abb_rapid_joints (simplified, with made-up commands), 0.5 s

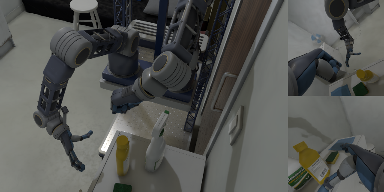R joints 7 56 -18 110 97 91 -82, 665 -87 915, -24 93 -26, 97 25 0, 81, tips 12 -31 89, 18 110 90, 3 111 91, -10 111 88. L joints 12 11 12 99 42 66 -93, 638 31 1160, 2 -7 -100, -25 97 -7, 0, tips 18 -37 67, 15 -40 105, 5 -36 62, -9 -34 56. Torso joints 528. Camera 1066 206 1743, -65 -17 -74, -31 95 5
T_ROB_R: MoveAbsJ [6.9,55.7,-17.8,110.2,96.6,90.8,-82.4], v10, fine, tool0;
T_ROB_R: g_MoveTo 80.6;
T_ROB_R: Set_thumb [12.4,-31.2,88.9];
T_ROB_R: Set_index [17.6,110.4,89.6];
T_ROB_R: Set_middle [3.4,110.7,90.8];
T_ROB_R: Set_ring [-10.3,110.6,87.5];
T_ROB_L: MoveAbsJ [12.2,11.3,11.9,98.7,41.6,65.6,-92.7], v10, fine, tool0;
T_ROB_L: g_MoveTo 0.0;
T_ROB_L: Set_thumb [17.7,-37.1,67.5];
T_ROB_L: Set_index [14.8,-40.0,104.6];
T_ROB_L: Set_middle [4.8,-36.4,62.4];
T_ROB_L: Set_ring [-8.7,-33.8,56.0];
Set_torso [527.7];

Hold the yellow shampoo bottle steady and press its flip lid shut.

Stop;
